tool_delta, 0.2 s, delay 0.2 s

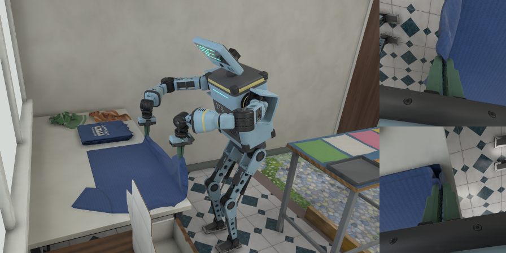R -237 888 1847, 0 100 -1, 92 0 40, 4. L -5 795 1404, 0 100 1, -91 0 -41, 4. Base. Camera 1769, 2 40 91, 100 -6 0

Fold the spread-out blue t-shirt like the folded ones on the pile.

R500486498500500500501 L501537495500500500501
